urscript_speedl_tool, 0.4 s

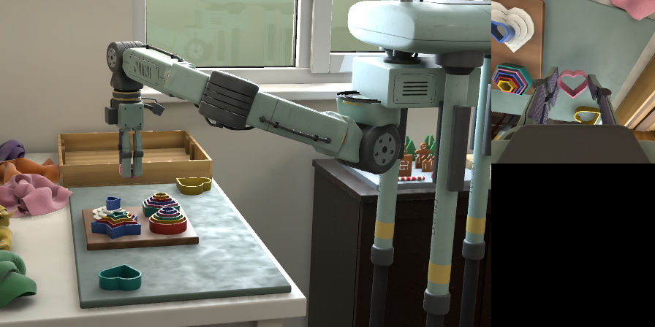R -258 442 1733, 0 100 0, -44 -1 90, 50. Base. Camera 547, 1 24 97, 100 -2 0

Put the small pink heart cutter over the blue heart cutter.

speedl(in_tool([0.128, -0.193, 0.005, 0.00, 0.00, 0.35]), a=5)
rq_move(160)
set_base([0.000, 0.000, 0.000])
